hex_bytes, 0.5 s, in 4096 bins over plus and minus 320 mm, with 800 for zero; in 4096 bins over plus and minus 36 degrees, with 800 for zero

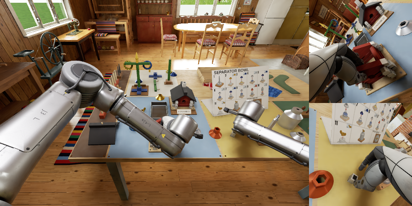R 449 581 520, 0 100 0, 64 0 77, 19, tips 15 26 134, 17 75 136, 7 47 80, -11 44 72. L 50 544 443, -27 96 8, 6 10 -99, 13, tips 16 -36 134, 26 -63 136, 7 -65 135, -11 -47 60. Base. Head 0 38. Camera 647, 0 62 79, 100 0 0

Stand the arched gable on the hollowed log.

7F8809898803801812D25800800800800800800800800800800800800800800800800800800FF3800800800800800800800800800800800800800800800800800
